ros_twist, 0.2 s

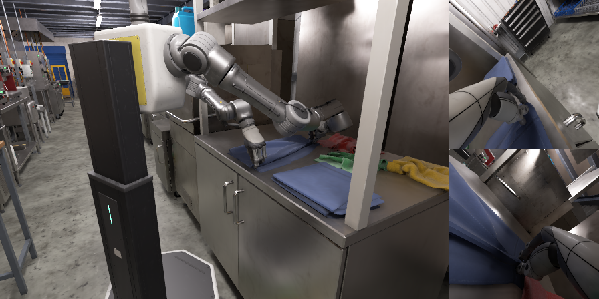R 721 -447 888, 42 24 -87, 42 80 43, 1, tips 17 40 135, 25 57 136, 7 58 138, -11 52 132. L 284 -338 889, 16 -1 -99, 49 87 7, 0, tips 21 -62 129, 24 -75 135, 5 -42 131, -11 -59 132. Base. Camera -573 -806 1280, 77 55 -32, 58 -82 -2

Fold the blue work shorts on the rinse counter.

right_twist: {linear: {x: 0.000, y: 0.000, z: 0.000}, angular: {x: 0.00, y: 0.00, z: 0.00}}
right_gripper: {position: 0.005}
right_thumb: {thumb_x: -0.030, thumb_y: -0.205, thumb_z: 0.075}
right_index: {index_x: 0.021, index_y: 0.160, index_z: 0.045}
right_middle: {middle_x: 0.002, middle_y: 0.130, middle_z: 0.030}
right_ring: {ring_x: 0.000, ring_y: 0.087, ring_z: 0.000}
left_twist: {linear: {x: 0.000, y: 0.000, z: 0.000}, angular: {x: 0.00, y: 0.00, z: 0.00}}
left_gripper: {position: 0.006}
left_thumb: {thumb_x: -0.030, thumb_y: 0.190, thumb_z: 0.065}
left_index: {index_x: 0.006, index_y: -0.060, index_z: 0.020}
left_middle: {middle_x: 0.005, middle_y: -0.141, middle_z: 0.035}
left_ring: {ring_x: 0.000, ring_y: -0.035, ring_z: -0.005}
cmd_vel: {linear: {x: 0.000, y: 0.000}, angular: {z: 0.00}}
